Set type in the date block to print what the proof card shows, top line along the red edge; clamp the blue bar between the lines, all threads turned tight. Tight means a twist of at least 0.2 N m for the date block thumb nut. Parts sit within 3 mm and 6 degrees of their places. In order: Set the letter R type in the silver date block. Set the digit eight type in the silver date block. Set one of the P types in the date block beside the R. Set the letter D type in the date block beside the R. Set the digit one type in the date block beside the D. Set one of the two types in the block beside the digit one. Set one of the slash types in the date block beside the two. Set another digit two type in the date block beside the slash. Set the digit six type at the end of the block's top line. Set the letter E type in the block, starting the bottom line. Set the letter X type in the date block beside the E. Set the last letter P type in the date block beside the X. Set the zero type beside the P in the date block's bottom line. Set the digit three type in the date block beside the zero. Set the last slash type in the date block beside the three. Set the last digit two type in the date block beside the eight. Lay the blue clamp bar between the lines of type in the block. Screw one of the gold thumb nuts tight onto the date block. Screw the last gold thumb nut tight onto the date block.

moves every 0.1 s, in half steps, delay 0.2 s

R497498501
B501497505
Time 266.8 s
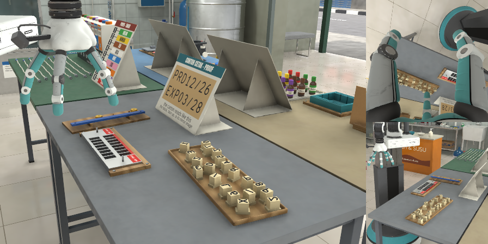C520 R448553435500600500504500600158t500410647i585472647m553573647r447573647l415472647e392419482

B504489517
B509479533
B513470548
B516464559
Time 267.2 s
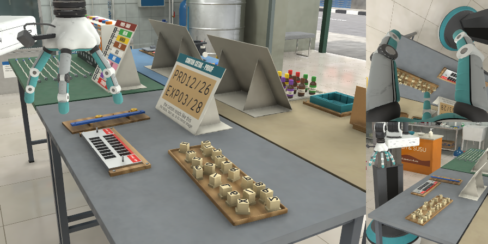C520 R453552437500600500499500600158t500410647i585472647m553573647r447573647l415472647e395419480

B518460565
B519459567
B518461565
B516465558
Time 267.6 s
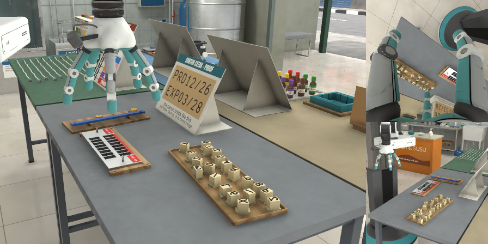C520 R472553440500600500480500598158t500410647i585472647m553573647r447573647l415472647e407419473

B512472547
B508481532
B503491515
hold
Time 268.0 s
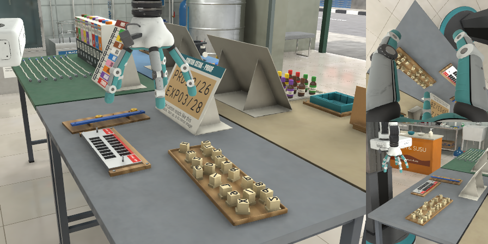C520 R487553446500600500466500594158t500410647i585472647m553573647r447573647l415472647e417419469

hold
hold
hold
R501500498
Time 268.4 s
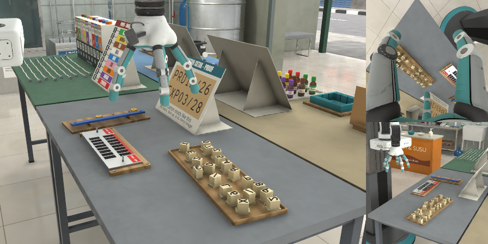C520 R486553447500600500466500594158t500410647i585472647m553573647r447573647l415472647e417419469

hold
hold
Rt500495497i505498497m499499499r497504497l501501499
Rt500480488i514496492m495493502r492511492l508503502
Rt500476484i515495491m489485505r490513491l517506505
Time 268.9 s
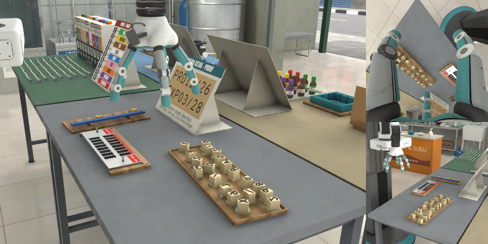C520 R487553447500600500466500594158t500410647i586472647m553573647r447573647l415472647e417419469

Rt500477483i516495490m489485504r490514490l518505504
Ri514495490m489485504r491513490l518505504
Rt500494495i512496491m489485502r493510491l518506502
Rm489485501l518506501
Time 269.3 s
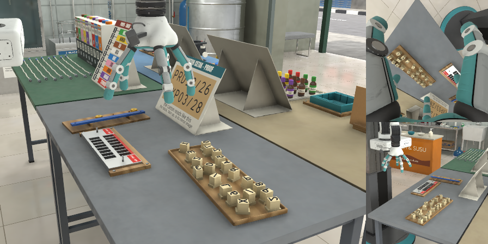C520 R487553447500600500466500594158t500385630i602467637m543559651r437587637l430477651e417419469

Rm489485500l518506500
Rm489485499l517506499
Ri501500499m489485498l517506498
Rm490485497l517506497
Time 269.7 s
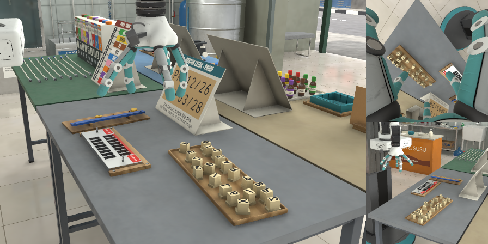C520 R487553447500600500466500594158t500381627i611464630m531542652r431595630l451484652e417419469

Rm490486496l516505496
Rm493490496l512504496
hold
hold
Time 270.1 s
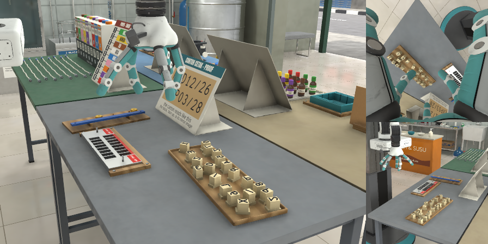C520 R487553447500600500466500594158t500381627i612464629m519525649r431595630l470490649e417419469

R496498499
hold
hold
hold
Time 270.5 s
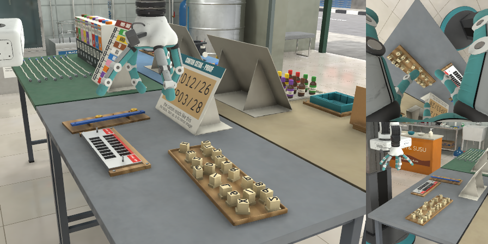C520 R486553447500600500466500594158t500381627i612464629m516522647r431595630l475492647e417419469

R509502508500510500500
R523510523500522500500
R544524542500542500500
R562534559500562500500
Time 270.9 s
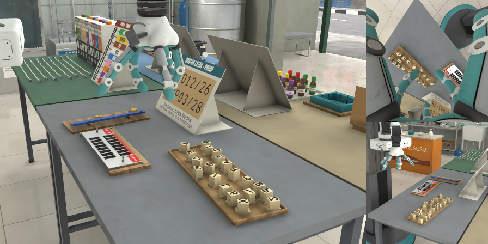C520 R489554449500600500474500596158t500381627i612464629m516521647r431595630l475492647e419420469

R575538568500574500500
R577540572501582498500
R576540573501584498500
R574538572501584498500
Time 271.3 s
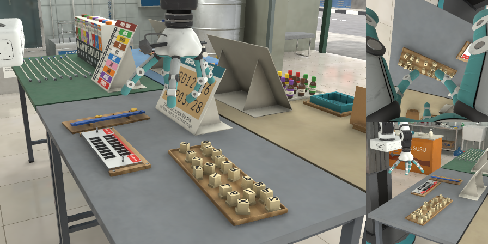C520 R504562463499600500526500596158t500381627i612464629m516521647r431595630l475492647e433428473

R577540572501586498500
R579542573501588498500
R579548573499590497500
R574556569499592497500
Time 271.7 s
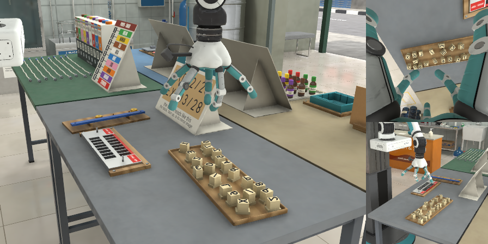C520 R522572479499600500580500561158t500381627i612464629m516521647r431595630l475492647e446441480

R558562557501588498500
R542562538501578498500
R523552520501560498500
R507536507501540498500
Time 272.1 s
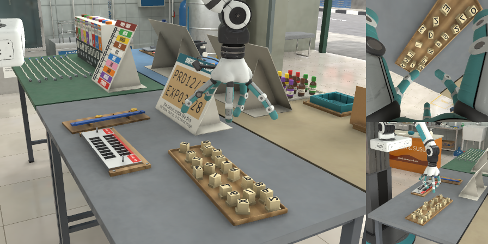C520 R536587493499600499600501494158t500381627i612464629m516521647r431595630l475492647e457457486

R500520500501522498500
hold
hold
hold
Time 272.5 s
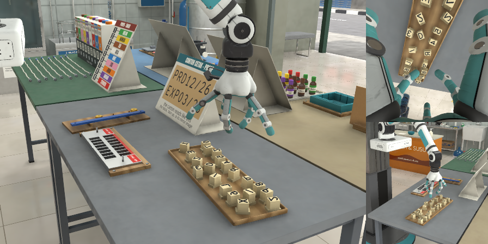C520 R537591493500600500598500480158t500381627i612464629m516521647r431595630l475492647e460461487

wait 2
R498502499
R498514499e502518501
R498530499e502534501
R498544499e502546501
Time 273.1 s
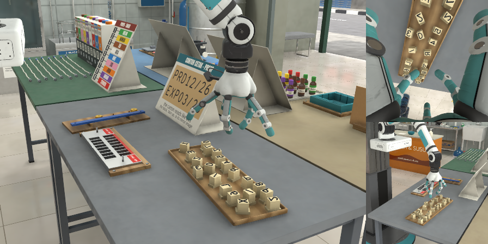C520 R537592493500600500598500480158t500381627i612464629m516521647r431595630l475492647e460462487

R498548499e504550501
R498542499e502544501
R498534499e500540500
R498536499e500542500
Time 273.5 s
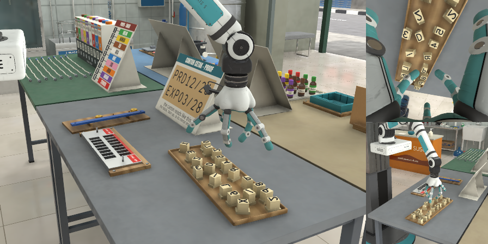C520 R537602493500600500598500480158t500381627i612464629m516521647r431595630l475492647e460472487

R498542499e502544501
R498536499e502540501
R498532499e500538500
R498528499e497536501
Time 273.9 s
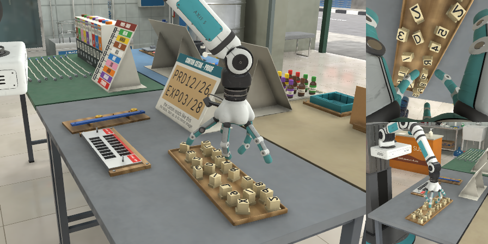C520 R537611493500600500598500480158t500381627i612464629m516521647r431595630l475492647e460481487

R498518499e497528501
hold
hold
hold
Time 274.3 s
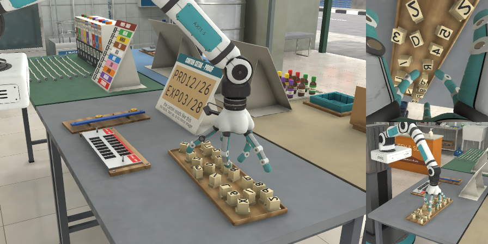C520 R537615493500600500598500481158t500381627i612464629m516521647r431595630l475492647e459486487

hold
hold
R500518500
R503536499
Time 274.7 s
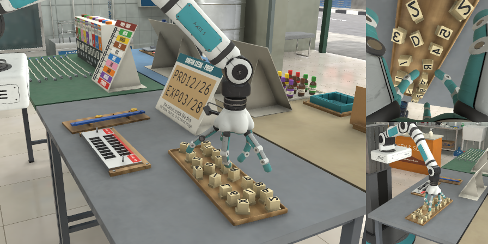C520 R537615493500600500598500481158t500381627i612464629m516521647r431595630l475492647e460486487

R503534499
R500522500
R497510501
hold
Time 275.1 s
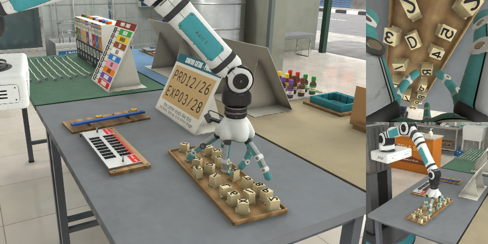C520 R537622493500600500598500480158t500381627i612464629m516521647r431595630l475492647e462491487

hold
Rm498498500l502501500
hold
Rl502500500
Rm499498500l502500500
Rm499498500l502500500
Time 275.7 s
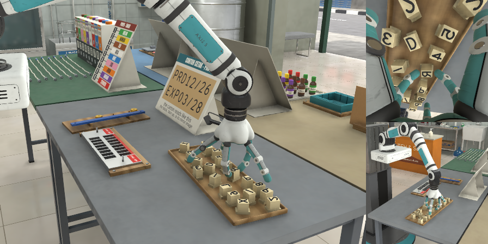C520 R537622494500600500598500481158t500381627i612464629m514520647r431595630l476493647e462491487

Rm499498500l502501500
Rm498498500l502501500
Rl502501500
Rm498498500l502501500
Rl502501500
Rm499498500l502501500
hold
Rm499498500l502500500
hold
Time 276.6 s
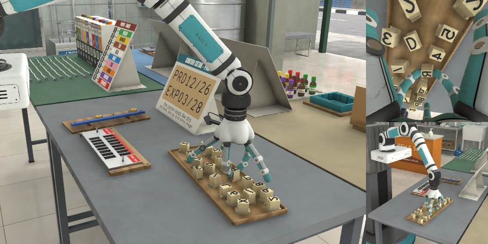C520 R537622494500600500598500480155t500381627i612464629m512517647r431595630l480493647e462491487

R498496499l503500500
R498484499l502501500
R498468499
R496450499
R491442503500496500500
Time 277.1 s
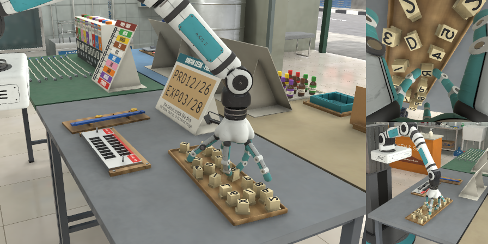C520 R537620493500600500598500481155t500381627i612464629m512516648r431595630l480493648e461489487

R469450513500482500500
R444464525500466500500
R421478538500444500500
R404488546500424500500
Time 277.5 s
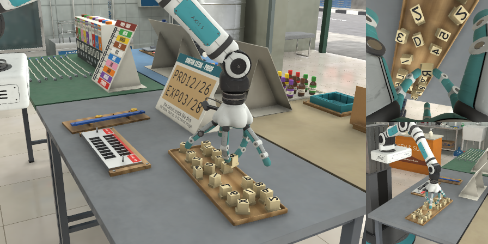C520 R533610495500600500599500490155t500381627i612464629m512516648r431595630l480493648e455478488

R395494547499408502500
R395496547499398502500
R395498547499392502500
R395500547499392502500
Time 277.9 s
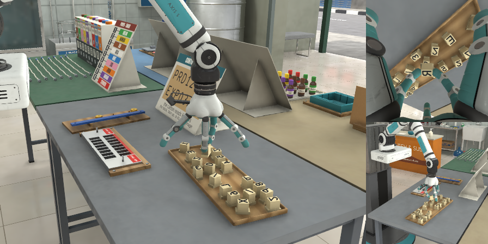C520 R512608505500600499587500549155t500381627i612464629m512516648r431595630l480493648e446466494

R395500547499392502500
R397498548499392502500
R395498547499392502500
R396500546499392502500
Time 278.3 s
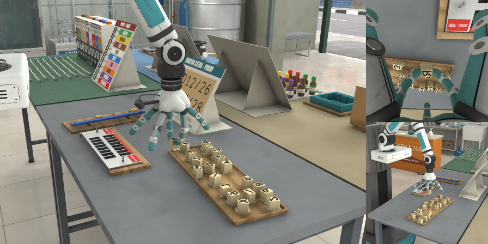C520 R489608516501600499524501597155t500381627i612464629m512516648r431595630l480493648e436458501

R400502543499394502500
R409504542499398502500
R424508533500410500500
R443512524500426500500
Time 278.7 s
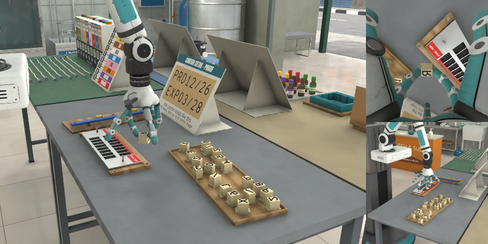C520 R467608526502600498445503584155t500381627i612464629m512516648r431595630l480493648e427453508

R464514514500450500500
R481514506501470503500
R493508500502486501500
hold
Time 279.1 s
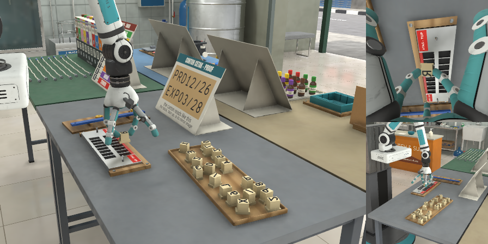C520 R457611532503600498412504548155t500381627i612464629m512516648r431595630l480493648e425454512

hold
hold
hold
hold
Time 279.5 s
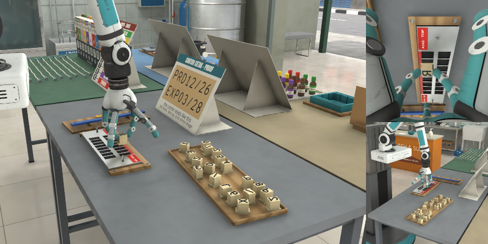C520 R456612532503600499411503545155t500381627i612464629m512516648r431595630l480493648e425454512

hold
R499498497
hold
hold
R499498497
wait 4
R497510501
R496522502502500501500
R497526501
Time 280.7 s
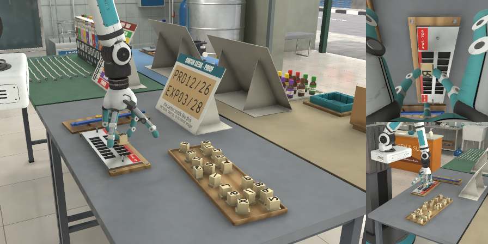C520 R456613532503600499411503545155t500381627i612464629m512516648r431595630l480493648e426455512

R498522499
R499514497
R499508497
R499506497
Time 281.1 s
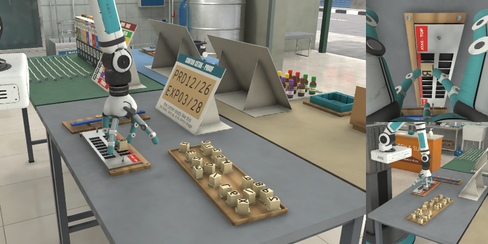C520 R456618532502600499411502545155t500381627i612464629m512516648r431595630l480493648e429458515

R498508499
R498508499
R499508497
R499504497
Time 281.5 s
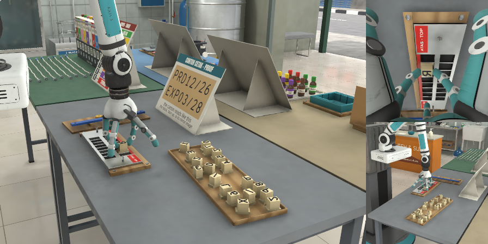C520 R456620532502600499411502545155t500381627i612464629m513516648r431595630l480493648e430460516

hold
hold
Rm501502500l498499500
hold
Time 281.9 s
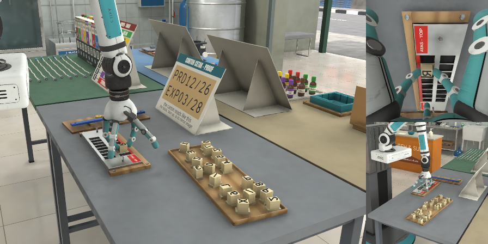C520 R456621532502600499411502545155t500381627i612464629m513516648r431595630l480493648e431460516

Rl498499500
Rm502502500l498499500
Rl498500500
Rm501502500l497500500
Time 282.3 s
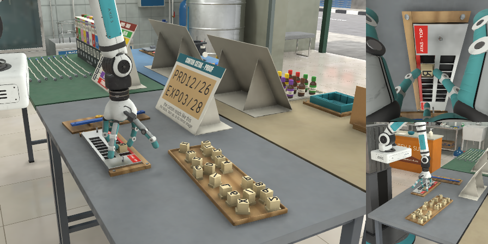C520 R456621532502600499411502545157t500381627i612464629m515519648r431595630l477492648e431460516

Rm501502500
Rm501502500l498499500
Rm501502500l498499500
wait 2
R499484497m500501499l499500499
R503468495l500500499
R518460484m500500499
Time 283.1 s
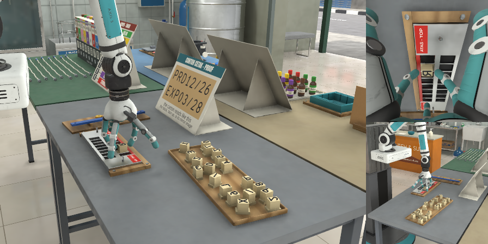C520 R456620532502600499411502545158t500381627i612464629m516521648r431595630l474491648e430459515

R543462469l501500499
R574474449
R595484434500502500500
R604492428
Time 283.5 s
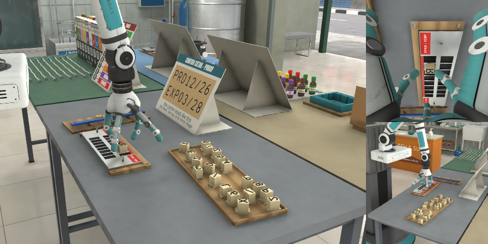C520 R466612526502600500411502545158t500381627i612464629m516521647r431595630l475492647e430456507

R607496428500502500500
R607500428
R607498428500502500500
R607498428
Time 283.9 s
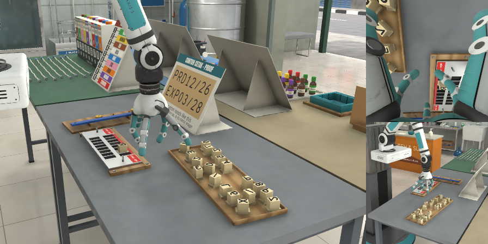C520 R486611513501600500411501546158t500381627i612464629m516521647r431595630l475492646e440460497

R607498428498502499500
R606498429498504499500
R606498429
R606498429500502500500
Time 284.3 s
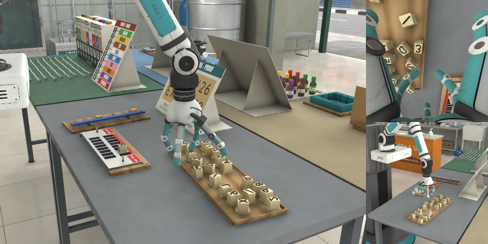C520 R510611497501600500412501547158t500381627i612464629m516521647r431595630l475492646e449469488

R606500429
R605500431498502499500
R601502433498502499500
R584506444
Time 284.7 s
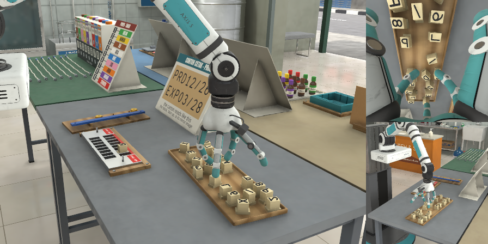C520 R534612482500600500413500549158t500381627i612464629m516521647r431595630l475492646e459483480

R565512455501502498500
R541514472
R522514486
R507508497498500499500
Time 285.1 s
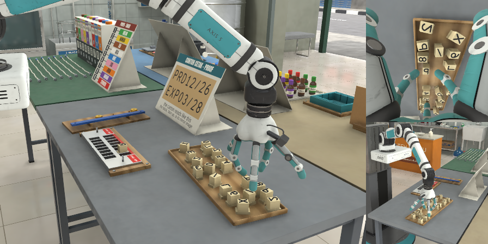C520 R551614470499600501413499550158t500381627i612464629m516521647r431595630l475492646e465499475

R500502500
hold
hold
hold
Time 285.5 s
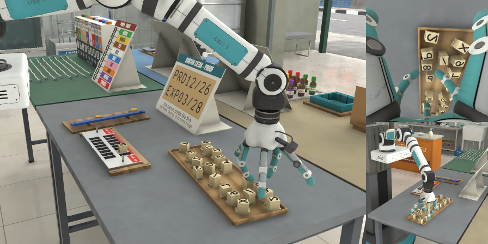C520 R553616469500600500413500550158t500381627i612464629m516521647r431595630l475492646e465501475

hold
hold
R498496503
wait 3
R497516501
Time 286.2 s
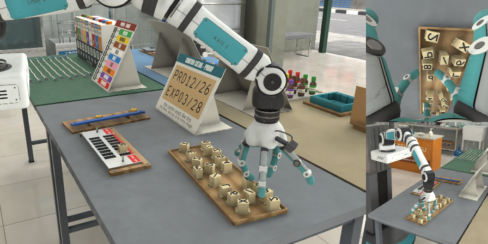C520 R553616470500600500413500550158t500381627i612464629m516521647r431595630l475492646e465501475

R499530502500502500500
R498530503
R497520501
hold
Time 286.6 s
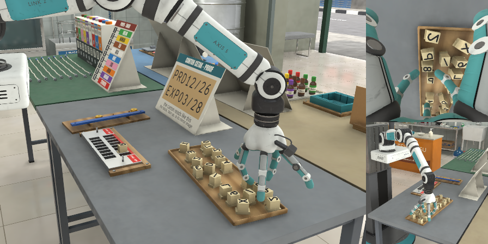C520 R553621470500600500414500551158t500381627i612464629m516521647r431595630l475492646e466505475

R498500499
hold
hold
Rm499498500l502501500
